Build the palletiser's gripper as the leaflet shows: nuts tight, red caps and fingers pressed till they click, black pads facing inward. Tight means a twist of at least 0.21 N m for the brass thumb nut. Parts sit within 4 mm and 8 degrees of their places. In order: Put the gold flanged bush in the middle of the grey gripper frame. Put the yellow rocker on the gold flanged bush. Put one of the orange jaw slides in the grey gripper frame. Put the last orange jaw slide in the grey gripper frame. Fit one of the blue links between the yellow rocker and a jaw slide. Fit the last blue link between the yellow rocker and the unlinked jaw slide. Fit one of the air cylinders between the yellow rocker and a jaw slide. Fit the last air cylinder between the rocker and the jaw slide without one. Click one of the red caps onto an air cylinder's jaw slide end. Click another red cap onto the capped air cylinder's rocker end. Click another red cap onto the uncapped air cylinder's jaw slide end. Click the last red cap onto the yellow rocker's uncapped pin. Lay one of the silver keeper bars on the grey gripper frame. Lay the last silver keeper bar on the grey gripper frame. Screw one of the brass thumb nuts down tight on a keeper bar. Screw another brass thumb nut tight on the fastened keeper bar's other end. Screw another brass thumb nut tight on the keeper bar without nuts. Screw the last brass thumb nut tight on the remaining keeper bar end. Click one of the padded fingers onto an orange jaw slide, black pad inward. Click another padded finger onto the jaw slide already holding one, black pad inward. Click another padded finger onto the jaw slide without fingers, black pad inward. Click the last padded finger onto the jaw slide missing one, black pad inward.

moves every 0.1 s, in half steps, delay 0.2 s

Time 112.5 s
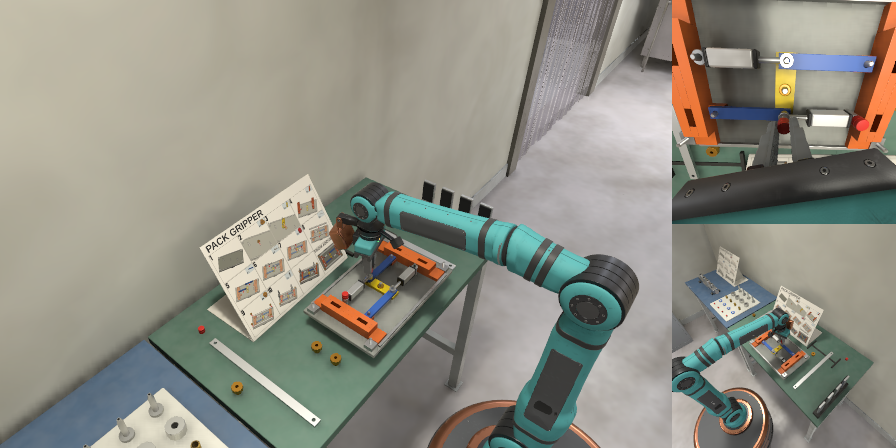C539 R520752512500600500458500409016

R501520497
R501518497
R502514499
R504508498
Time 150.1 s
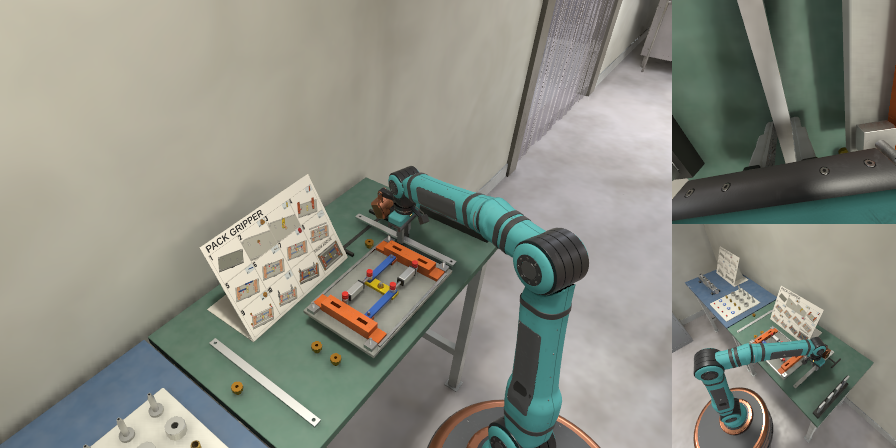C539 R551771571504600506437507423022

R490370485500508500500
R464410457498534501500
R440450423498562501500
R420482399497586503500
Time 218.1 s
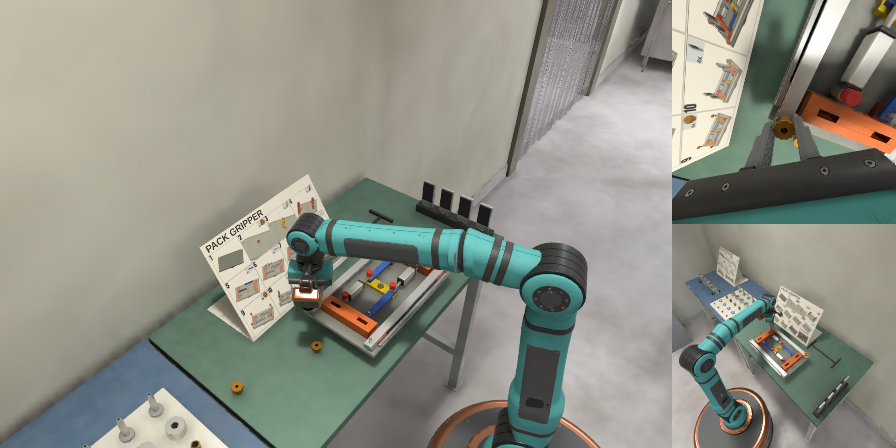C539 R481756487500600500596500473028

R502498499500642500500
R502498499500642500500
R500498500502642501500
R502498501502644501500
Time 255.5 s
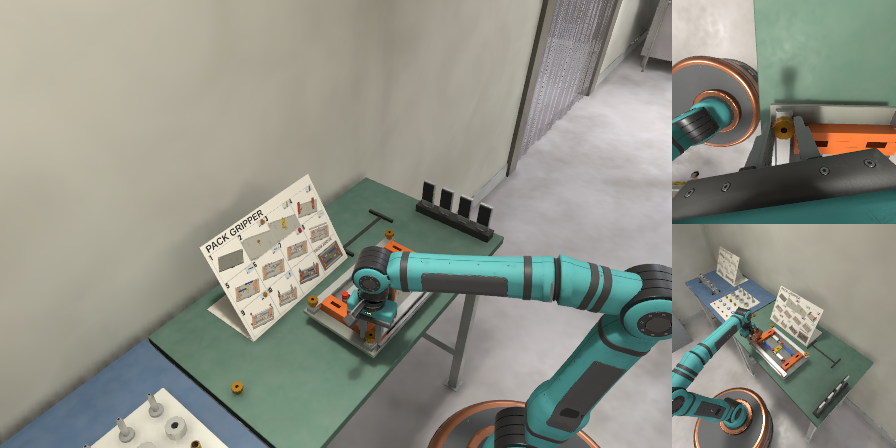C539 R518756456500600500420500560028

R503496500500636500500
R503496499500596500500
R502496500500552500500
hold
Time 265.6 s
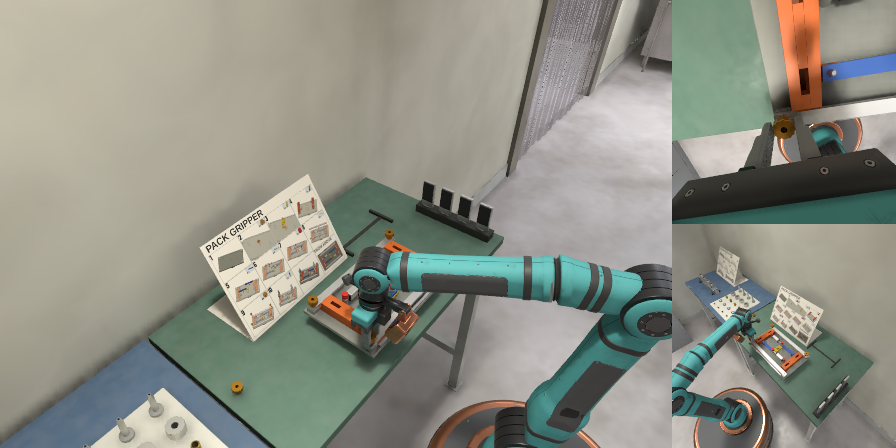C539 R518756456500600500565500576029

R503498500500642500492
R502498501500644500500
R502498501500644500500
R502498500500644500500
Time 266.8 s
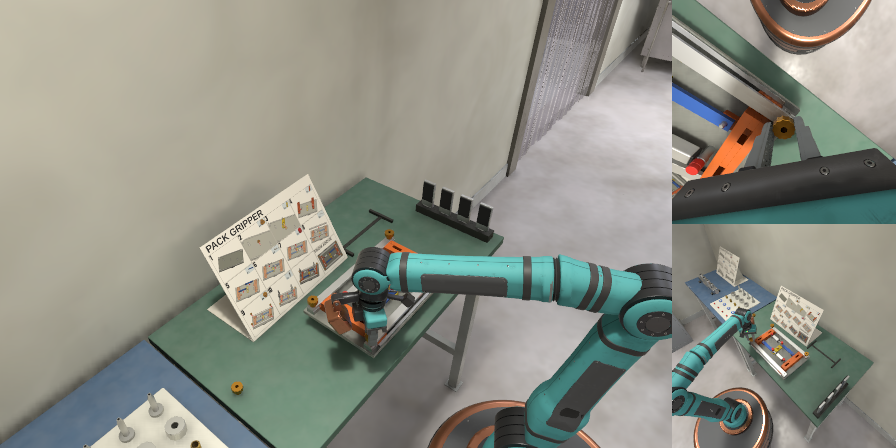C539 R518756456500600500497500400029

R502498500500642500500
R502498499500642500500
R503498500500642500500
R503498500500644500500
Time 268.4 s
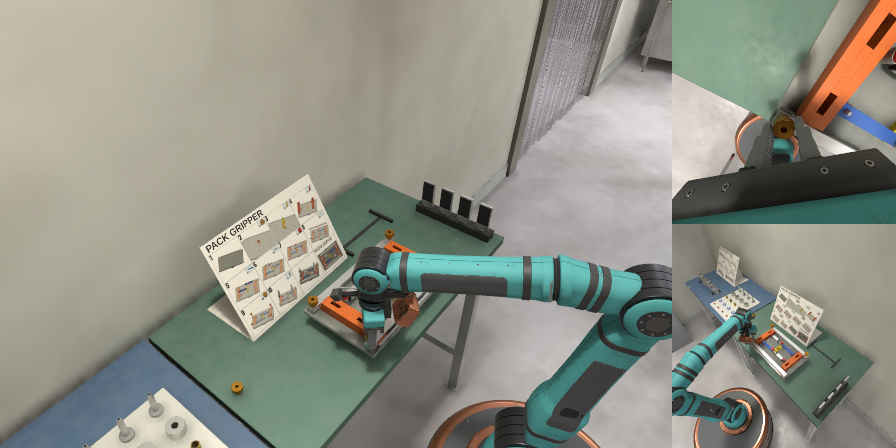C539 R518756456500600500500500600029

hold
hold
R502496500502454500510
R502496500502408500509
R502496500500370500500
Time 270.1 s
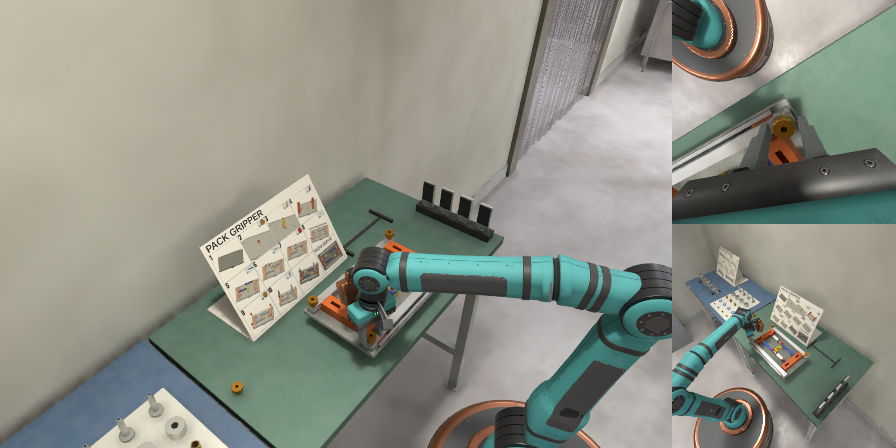C539 R518756456500600500429500429038

R502498499500356500500
R502498499500356500500
R502498500498358500500
R502498500498358500500
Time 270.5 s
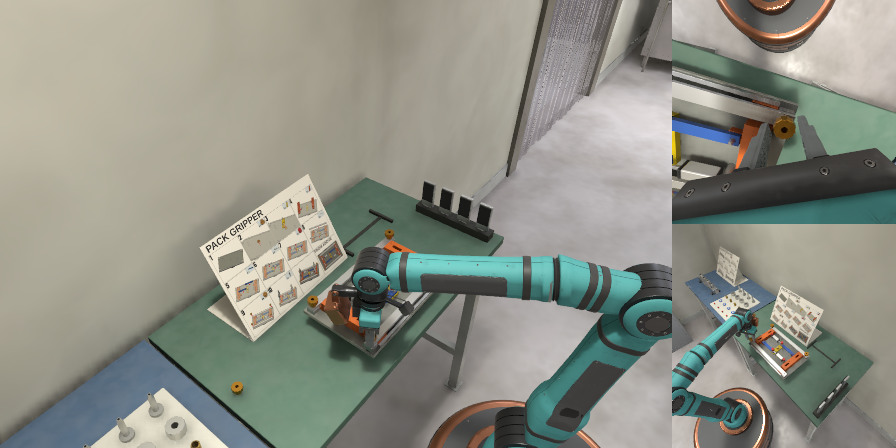C539 R518756456500600500505500400038

R503500499500358500500
R501500498500356500500
R501498499500356500500
R502498499500358500500
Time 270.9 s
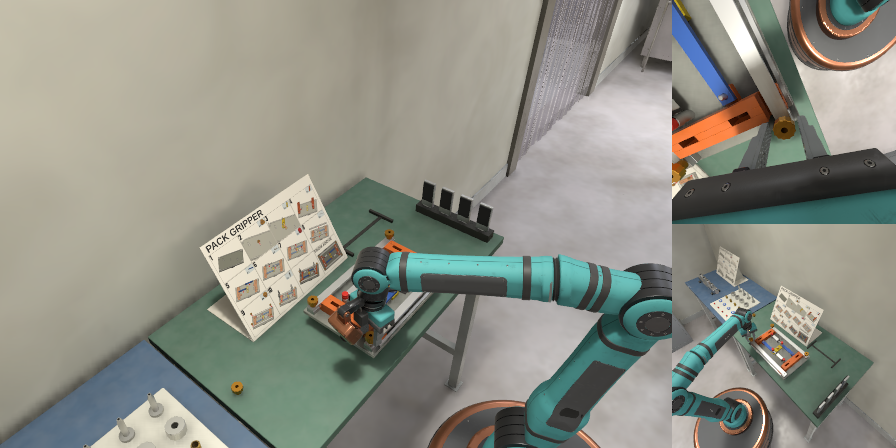C539 R518756456500600500577500436038

R502498499500358500500
R502498500500358500500
R502498500500356500500
R500498500500356500500
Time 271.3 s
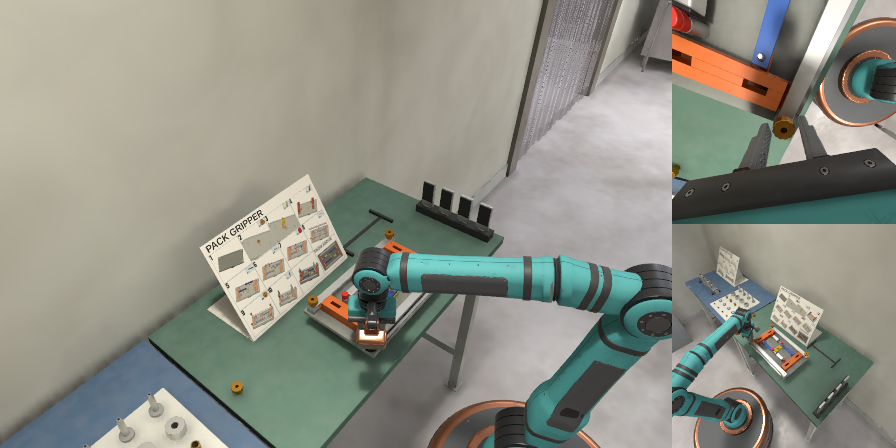C539 R518756456500600500599500514038

R501498498500372500485
R501498498501450498500
R502498499502538499500
R503498500500606500500
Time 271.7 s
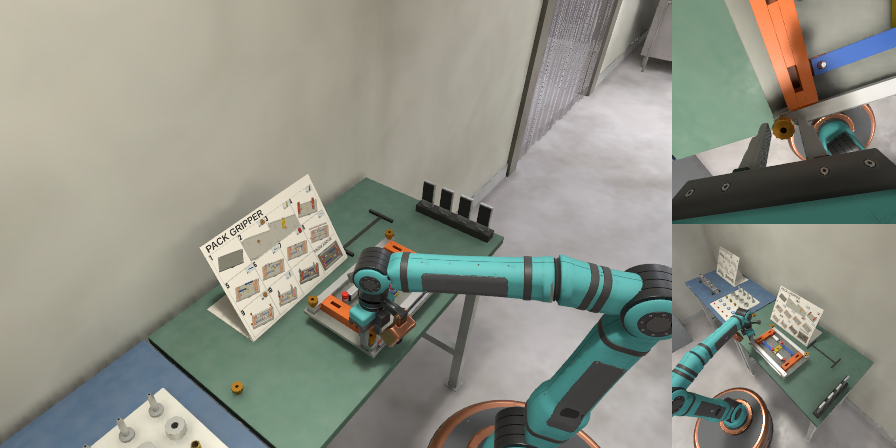C539 R518756456499600500560501580030

R503498500500632500500
R503498500500640500491
R503498499500642500500
R502498499500642500500
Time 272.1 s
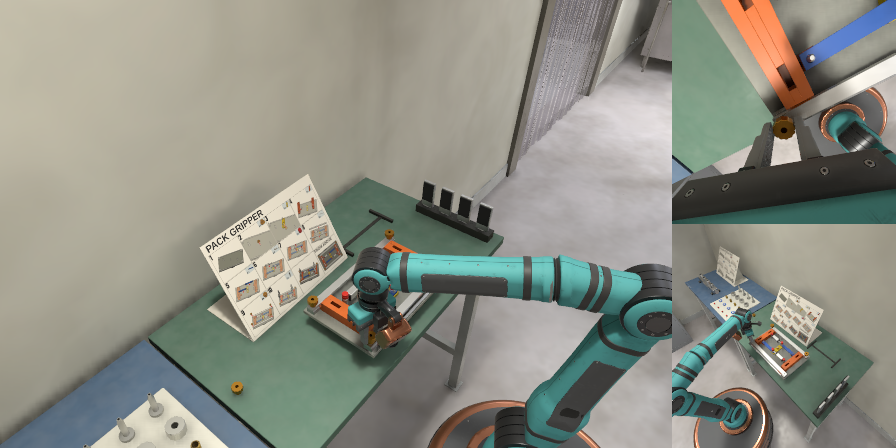C539 R518756456500600500592500538029

R502498500500642500500
R502498500500642500500
R502498499500640500500
R502498499500640500500
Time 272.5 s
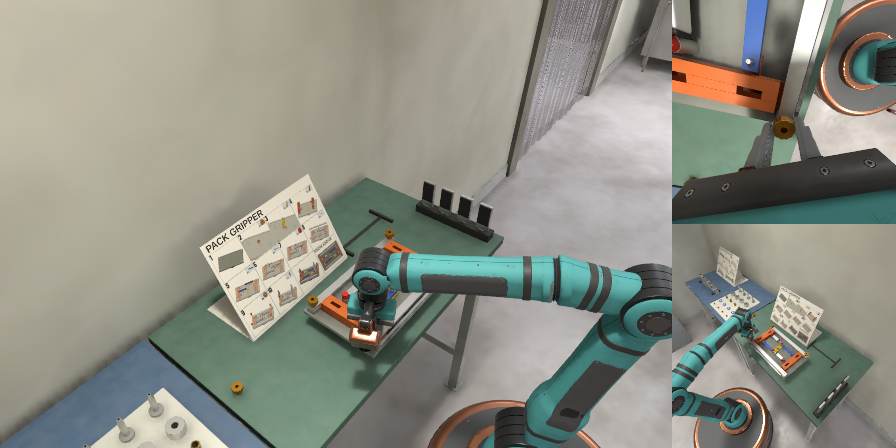C539 R518756456500600500591500458029

R501498499500640500500
R503498500500642500500
R503498499500642500500
R502498500500642500500
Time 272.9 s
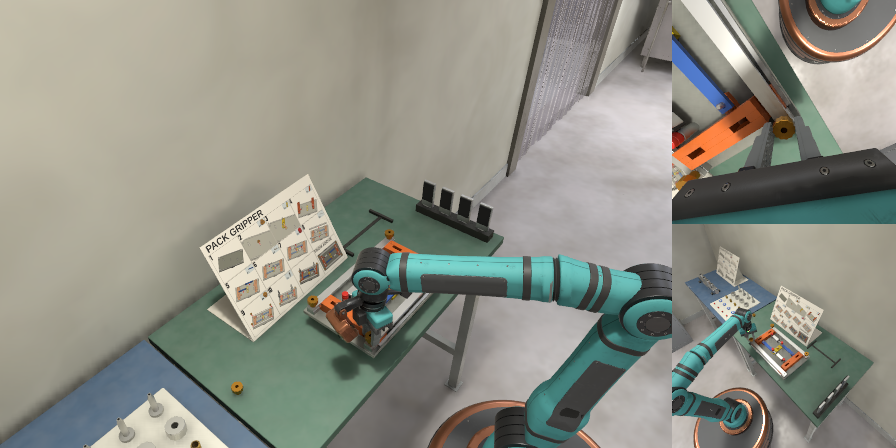C539 R518756456500600500531500405029

R502498500500642500500
R502498500500642500500
R502498499500640500500
R502496499500640500500
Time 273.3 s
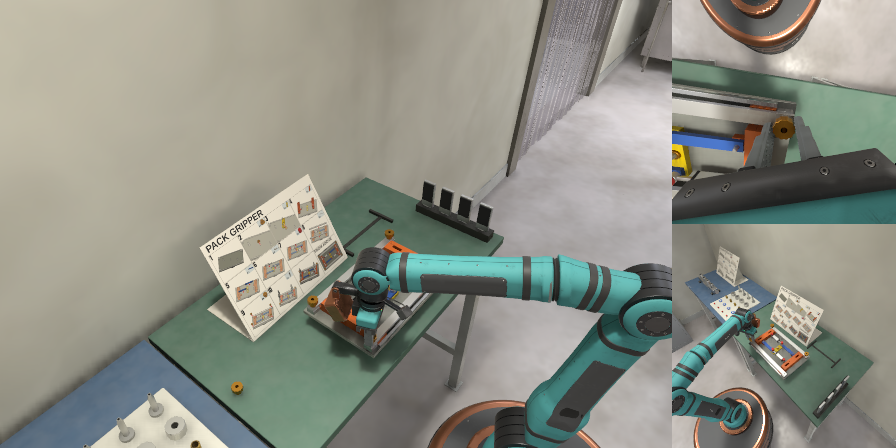C539 R518757456500600500451500413029

R503496500500640500500
R502496501500642500500
R502496501500642500500
R502496500500642500500
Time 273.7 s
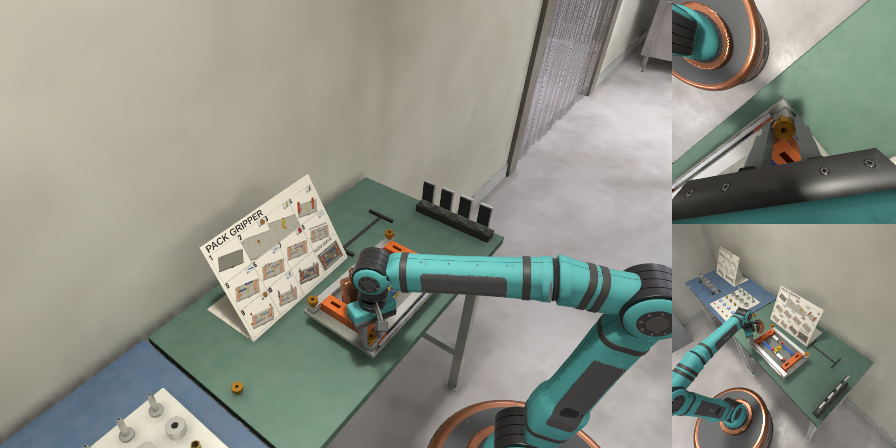C539 R518757456500600500403500476029

R502496500500642500500
R502496499500642500500
R502496499500636500500
R502498499500596500500
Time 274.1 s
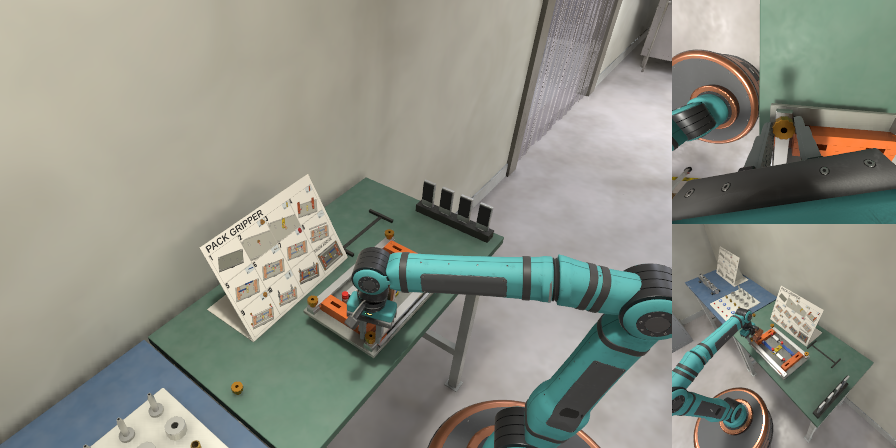C539 R518757456500600500416500555029

R501496498500552500500
hold
hold
R503496499500504500504
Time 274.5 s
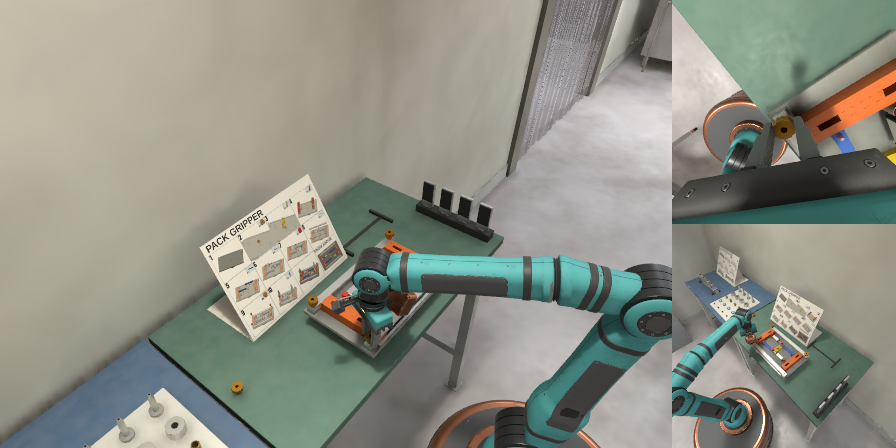C539 R518757456500600500453500589028

hold
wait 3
R503496499500532500500
R503496499500556500500
R503498499500556500500
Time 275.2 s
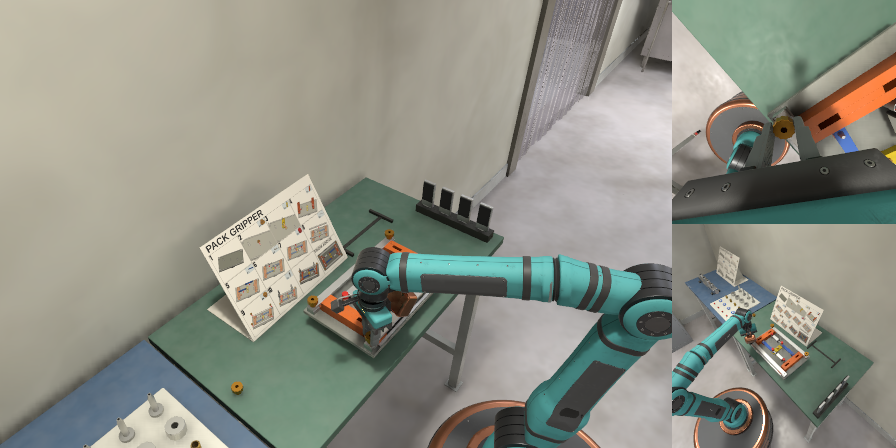C539 R518757456500600500455500589028

R502498501500534500490
R502498501500514500490
R500498500500506500490
hold
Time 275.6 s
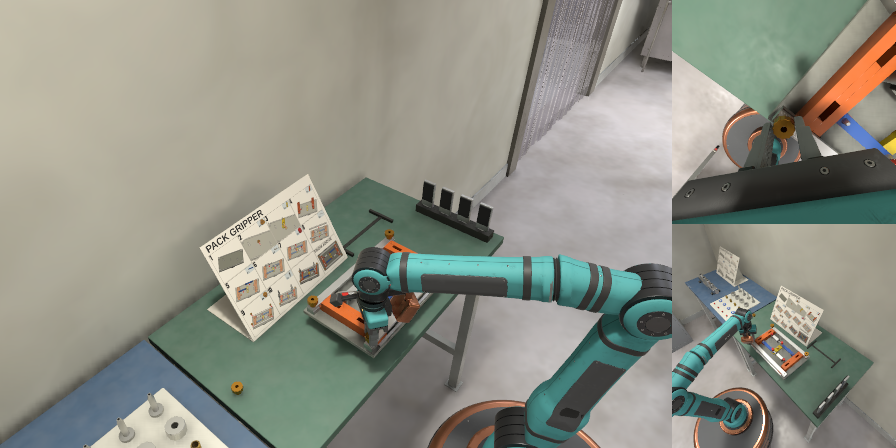C539 R518756456500600500479500598029

hold
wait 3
R500498500500502500511
hold
hold
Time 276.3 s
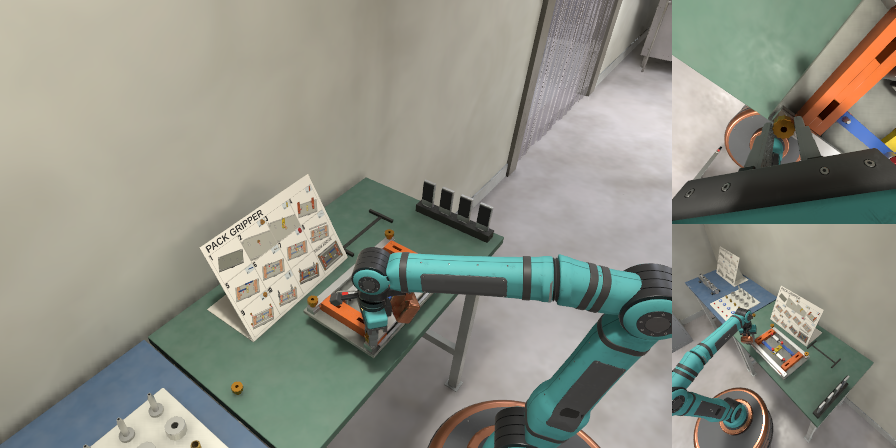C539 R518756456500600500480500598029

R502498498
R500484498500496502500
R496460497500492502500
R473448490500472500500
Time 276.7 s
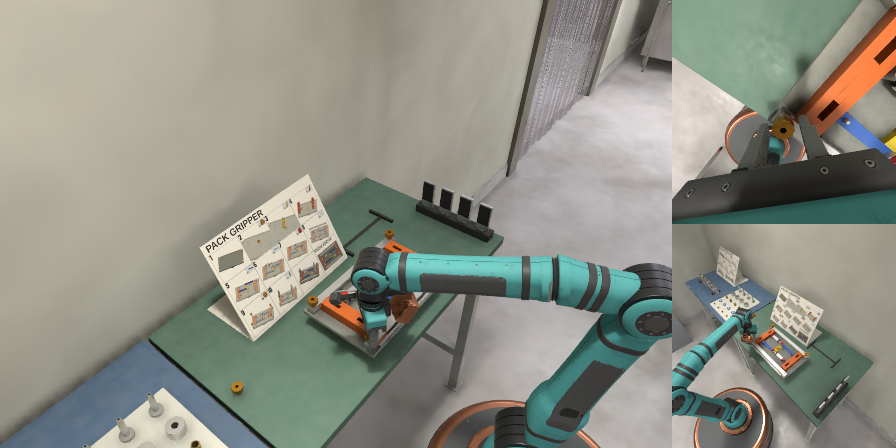C539 R518756456500600500480500598040

R434454482500446500500
R396476471500422500500
R374498467500410500500
R367512462500408500503
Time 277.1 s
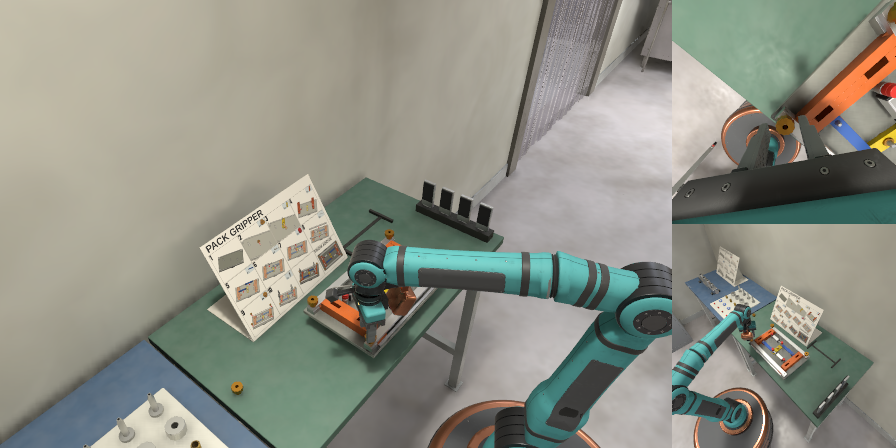C539 R512749454500600500462500592040

R369520462500408500500
R367524462499410501500
R368526463500410503500
R367528465499412503500
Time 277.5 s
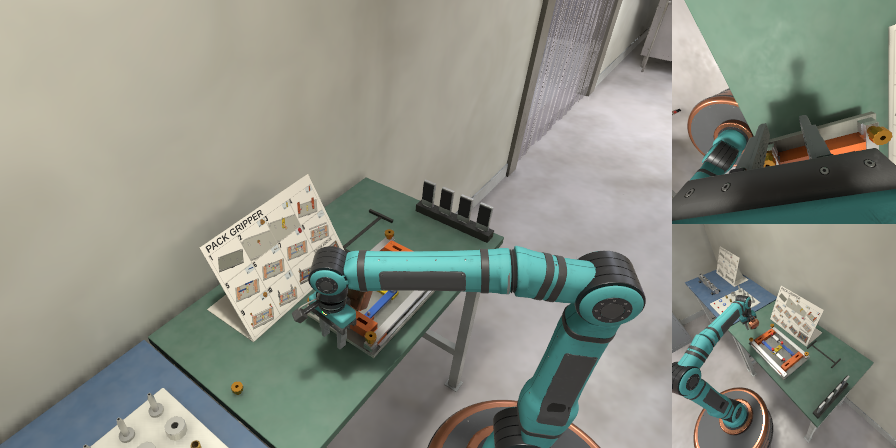C539 R489751449501600500420501560043

R367528464499412503500
R369528465498412501503
R369528464498412502500
R370532466500412502500
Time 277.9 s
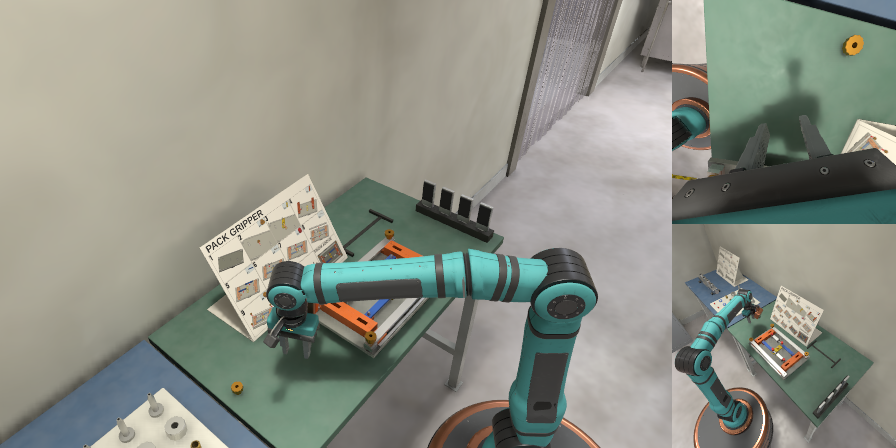C539 R467756443501600500401501513044

R372538465500412502500
R386544469500422502500
R411550476499440502500
R442544486499460502500
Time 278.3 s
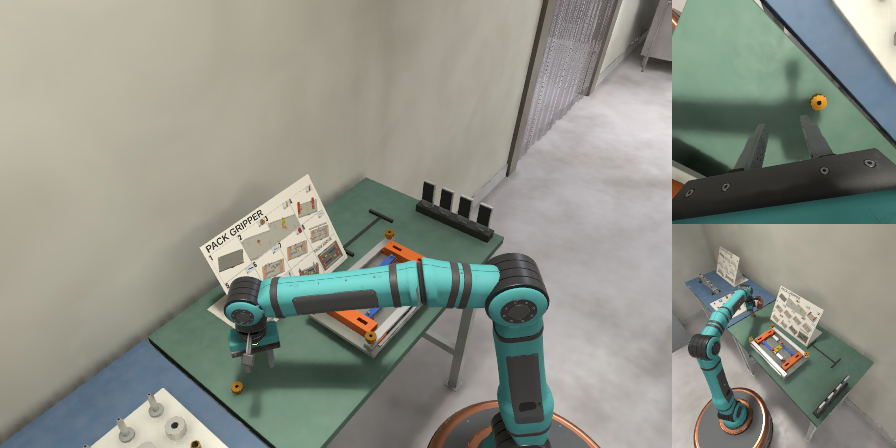C539 R445762437501600500407501462046

R474528494
R491512499
hold
hold
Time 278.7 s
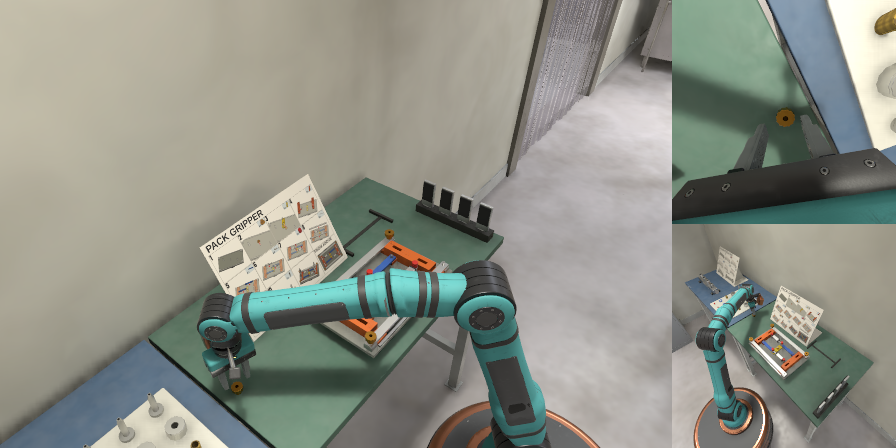C539 R435769434501600500419501442046

hold
R503516500
R504532498
R504542498
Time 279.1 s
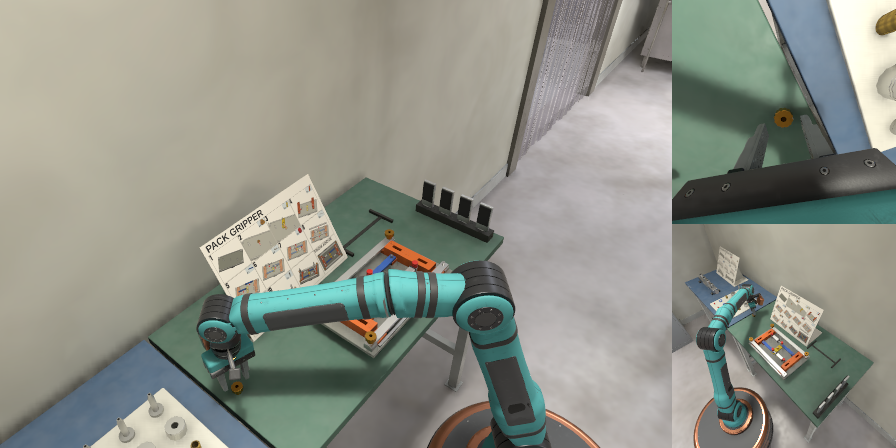C539 R435770434500600500419500442046

R503536500
hold
R502508501
hold
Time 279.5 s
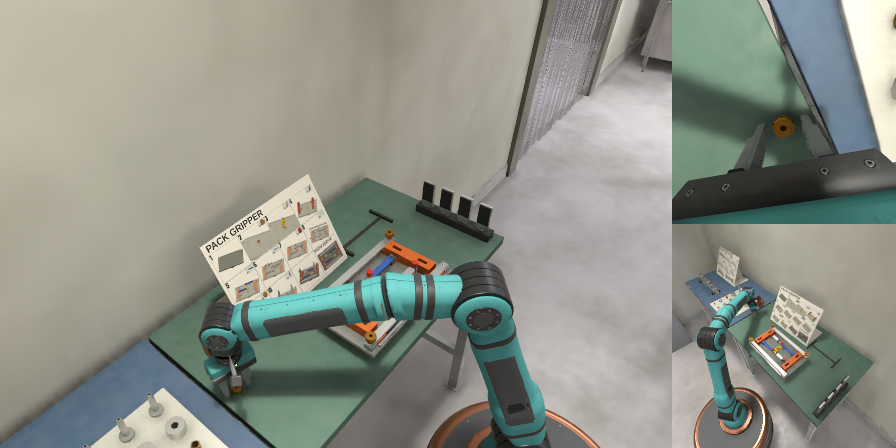C539 R435776434500600500419500442046

R503498500500500500493
hold
hold
hold
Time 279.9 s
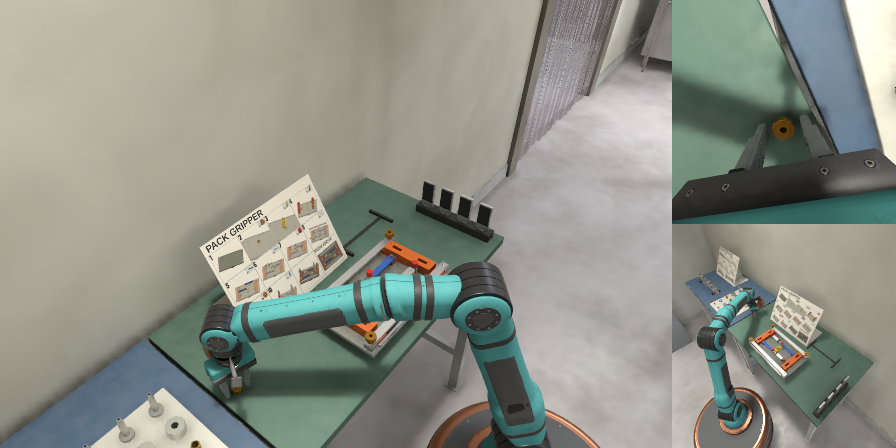C539 R435777434500600500419500442039

R504498501500500500477
hold
hold
R502498501
